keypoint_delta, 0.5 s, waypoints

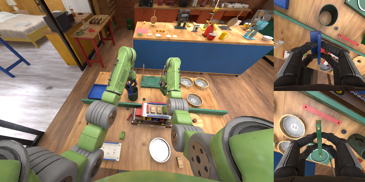R 252 641 524, 0 100 0, -94 0 -34, 5, tips 18 -11 145, 18 10 146, -18 12 145, -18 -9 145. L -48 520 426, 1 100 0, 94 0 33, 2, tips 19 8 145, 18 -10 146, -18 -9 146, -18 9 145. Base. Camera 842, 0 80 60, 100 0 0

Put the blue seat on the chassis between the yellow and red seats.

R505499497495500499504500502t500527484i499459471m499461474r500538474 L506498497494500498503500501t500473483i500539472m500539472r500462473 B428425453
